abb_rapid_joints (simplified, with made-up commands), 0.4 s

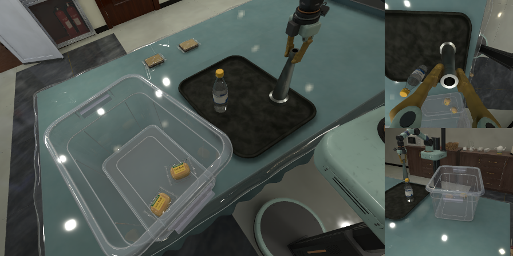R joints 5 48 64 0 68 89, 441 -33 327, 1 0 -100, -100 7 -1, 25. Torso joints 975. Camera 21 449 756, 58 -11 -81, -38 -91 -14
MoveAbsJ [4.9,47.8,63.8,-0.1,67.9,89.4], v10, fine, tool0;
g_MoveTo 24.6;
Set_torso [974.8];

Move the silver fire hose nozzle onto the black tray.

MoveAbsJ [14.9,62.5,51.5,-0.5,65.8,90.1], v300, fine, tool0;
g_MoveTo 16.0;
